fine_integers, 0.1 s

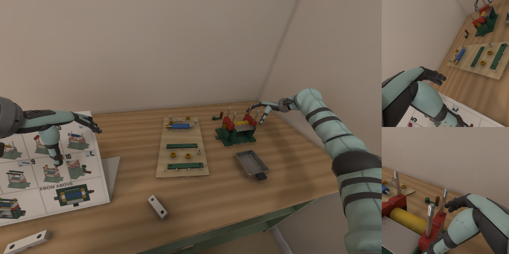R 613 -479 122, 3 57 -82, 100 2 5, 81, tips 13 -11 103, 20 89 104, 6 89 105. L 440 171 242, 7 -4 -100, -86 50 -8, 81, tips 13 11 103, 21 -89 104, 5 -90 105. Base. Camera 174 -24 475, 75 -22 -63, -24 -97 4
61293,-47856,12212,-18621,-19243,-6272,8060,1315,-1067,10322,2000,8887,10407,556,8910,10539,43973,17077,24226,-15518,26828,-1129,8060,1277,1093,10311,2059,-8926,10412,507,-9003,10528,0,0,0

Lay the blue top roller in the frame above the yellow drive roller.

61257,-48587,15579,-18641,-19244,-6267,8060,1326,-1066,10331,1995,8912,10396,550,8933,10536,43945,17091,24233,-15518,26828,-1146,8060,1289,1058,10334,2054,-8942,10406,551,-8980,10526,5,-14,-1
